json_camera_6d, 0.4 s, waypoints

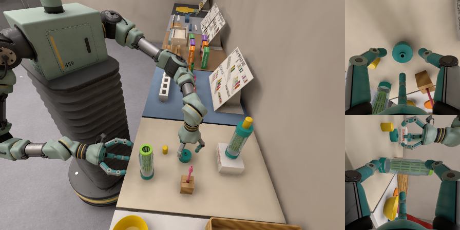R -189 174 712, 97 19 15, 19 -27 -94, 107, tips 0 -62 146, 53 31 147, -53 31 147. L 64 155 803, -7 72 69, 99 12 -3, 77, tips 0 47 147, 41 -23 146, -40 -23 147. Base. Camera 1511, 7 -73 -68
{"right": {"position": [-0.189, 0.174, 0.712], "rotation": [0.136, -0.945, 0.298, 0.193, -0.269, -0.943], "gripper": 0.107, "thumb": [0.000, -0.062, 0.146], "index": [0.053, 0.031, 0.147], "middle": [-0.053, 0.031, 0.147]}, "left": {"position": [0.064, 0.155, 0.803], "rotation": [0.107, -0.681, 0.724, 0.992, 0.124, -0.029], "gripper": 0.077, "thumb": [0.000, 0.047, 0.147], "index": [0.041, -0.023, 0.146], "middle": [-0.040, -0.023, 0.147]}, "base": [0.000, 0.000, 0.000]}

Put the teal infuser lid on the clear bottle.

{"right": {"position": [-0.189, 0.174, 0.711], "rotation": [0.136, -0.945, 0.298, 0.193, -0.270, -0.943], "gripper": 0.107, "thumb": [0.000, -0.062, 0.147], "index": [0.053, 0.031, 0.146], "middle": [-0.054, 0.031, 0.146]}, "left": {"position": [0.064, 0.157, 0.805], "rotation": [0.098, -0.676, 0.730, 0.993, 0.113, -0.028], "gripper": 0.078, "thumb": [0.000, 0.047, 0.147], "index": [0.041, -0.023, 0.146], "middle": [-0.040, -0.023, 0.147]}, "base": [0.000, 0.000, 0.000]}
